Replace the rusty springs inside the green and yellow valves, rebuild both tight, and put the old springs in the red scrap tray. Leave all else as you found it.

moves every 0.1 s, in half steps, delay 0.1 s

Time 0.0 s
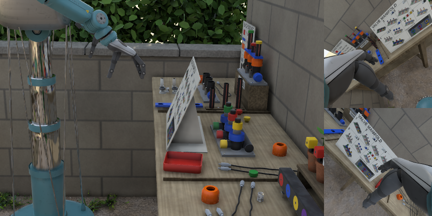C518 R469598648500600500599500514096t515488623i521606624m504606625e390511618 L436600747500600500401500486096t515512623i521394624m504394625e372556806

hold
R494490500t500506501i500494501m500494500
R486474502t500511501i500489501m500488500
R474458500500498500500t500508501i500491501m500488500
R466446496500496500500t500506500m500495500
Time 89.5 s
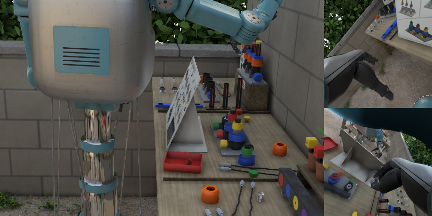C518 R582581698500600500401500511010t516535624i522562625m504558625e576551640 L462644702500600500487500401096t515512623i521394624m504394625e388600656

R490562493500494500500e505492472
R487584489500492500500e505488472
R484598486500494500500e498508478
R483602484500494500500e490530486
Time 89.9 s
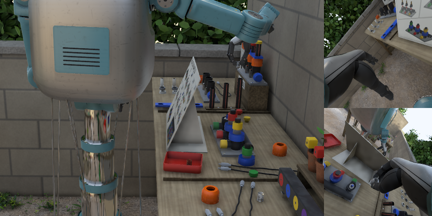C518 R580596696500600500400500507010t516535624i522562625m504558625e576550635 L462644702500600500487500401096t515512623i521394624m504394625e388601656

R482604486500492500500
R482602488502492499500
R482598488
R485590490500496500500
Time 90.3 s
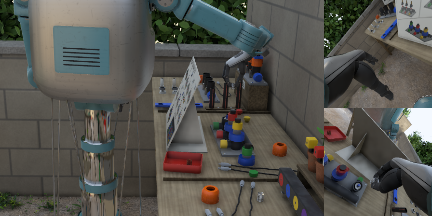C518 R576616693500600500400500502010t516535624i522562625m504558625e573558633 L462644702500600500487500401096t515512623i521394624m504394625e388601656

R487582491
R490574494
R493554496
R495534497
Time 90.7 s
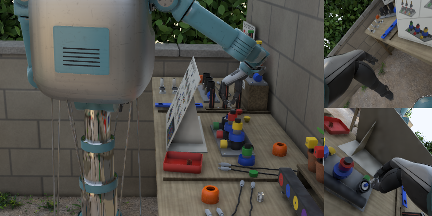C518 R573635691499600500400499501010t516535624i522562625m504558625e569566635 L462644702500600500487500401096t515512623i521394624m504394625e388601656

R498516499
R500506500
R500502500
hold
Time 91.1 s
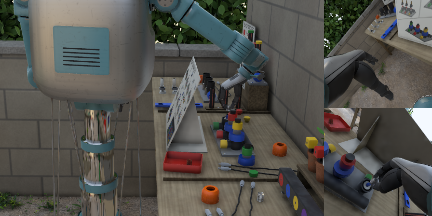C518 R573639691500600500400500501010t516535624i522562625m504558625e567568636 L462644702500600500487500401096t515512623i521394624m504394625e388601656

hold
hold
R500512500
R499520498
R499516498
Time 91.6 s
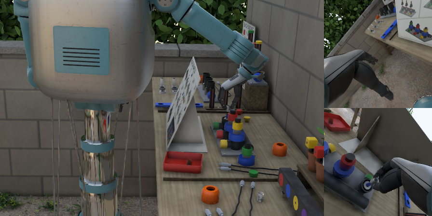C518 R573640691500600500400500501010t516535624i522562625m504558625e567568636 L462644702500600500487500401096t515512623i521394624m504394625e388601656

hold
hold
hold
R501506502
R501514502
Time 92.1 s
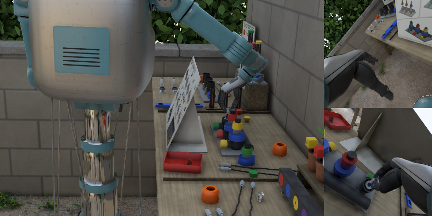C518 R573642691500600500400500501010t516535624i522562625m504558625e566569637 L462644702500600500487500401096t515512623i521394624m504394625e388601656

R501518502
R500518500
R500518500
R500516500
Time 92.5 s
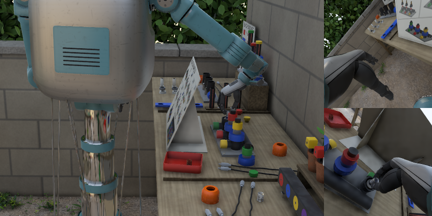C518 R573645691500600500400500501010t516535624i522562625m504558625e565571639 L462644702500600500487500401096t515512623i521394624m504394625e388601656

R500510500
hold
hold
hold
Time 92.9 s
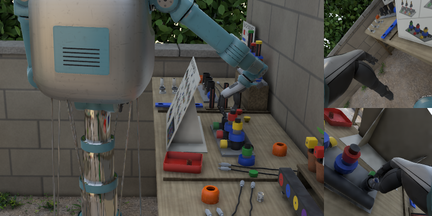C518 R573647691500600500400500501010t516535624i522562625m504558625e564572640 L462644702500600500487500401096t515512623i521394624m504394625e388601656

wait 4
Rt501508498i499494499m500499500
Rt500503500i500498500
Rt500499500i500501500m500501500
Rt500499500
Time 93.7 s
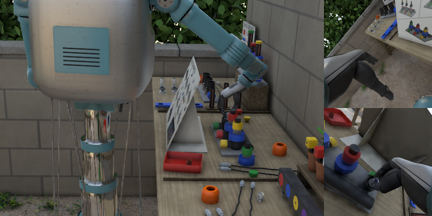C518 R573647691500600500400500501011t516534624i521562625m504558625e564571640 L462644702500600500487500401096t515512623i521394624m504394625e388601656

Rt500498500i500502500m500503500
Rt500498500i500502500m500503500
Rt500494500i500506500m500508500
Rt500493500i500506500m500509500
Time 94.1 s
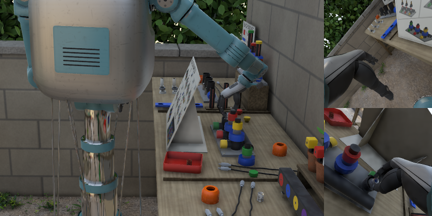C518 R573647691500600500400500501015t515532625i522564625m504560625e564572640 L462644702500600500487500401096t515512623i521394624m504394625e388601656

Ri500504500
Ri499500500
hold
Ri500499500
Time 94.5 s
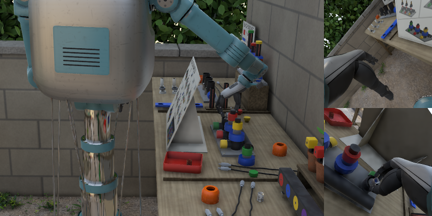C518 R573647691500600500400500501029t515526625i522570626m504569625e564572640 L462644702500600500487500401096t515512623i521394624m504394625e388601656

R500496500
R500478500
R500460500
R500456500
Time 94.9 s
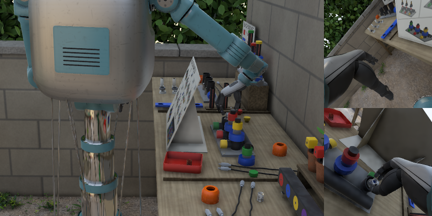C518 R573644691500600500400500501029t515525625i521569625m504569625e565571639 L462644702500600500487500401096t515512623i521394624m504394625e388601656

R502462499
R500476500
R500490500
hold
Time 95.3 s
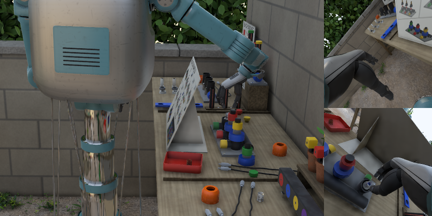C518 R573637691500600500400500501029t515525625i521569625m504569625e568568636 L462644702500600500487500401096t515512623i521394624m504394625e388601656

hold
R500500500
hold
R499498498t500498500i500502500m500502500
R499490482t500492500i500508500m500508500
R500480463500502500500t500487500i500513500m500513500
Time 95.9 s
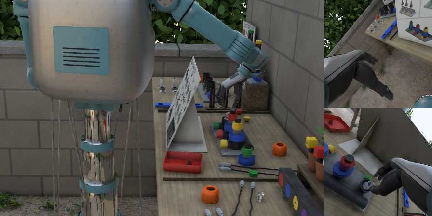C518 R573637691500600500400500501030t515525625i521569625m504569625e568567635 L462644702500600500487500401096t515512623i521394624m504394625e388601656

R499470436500506500500t500483500i500517500m500516500
R496464418500508500500t500483500i500516500m500516500e514458407
R494464404501510502500e490480395
R496470395501512502500e470496390
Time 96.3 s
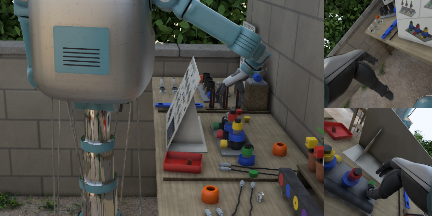C518 R572631678500600500400500504064t515508625i521587626m504586626e571561621 L462644702500600500487500401096t515512623i521394624m504394625e388601656

R499480384498514501500e459496391
R502490379498514501500
R506502378498512501500
R508514379498510501500
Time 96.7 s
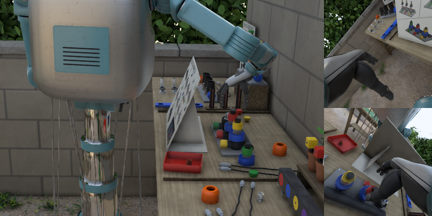C518 R572626655500600501401500514075t515502625i522592626m504592626e563559597 L462644702500600500487500401096t515512623i521394624m504394625e388600656

R511524381498508501500e441510437
R515532382498508501500e447510450
R518542393498510501500e462506467
R523550411498514499500
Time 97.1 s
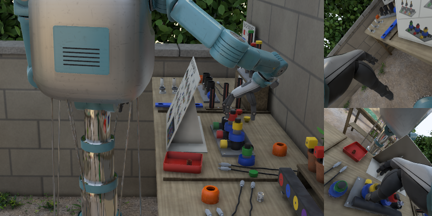C518 R574631629499600501402499521075t515501625i522592626m504592626e551560583 L462644702500600500487500401096t515512623i521394624m504394625e388600656

R524546435499514498500
R518534462500510500500
R509518481500506500500
R504508493
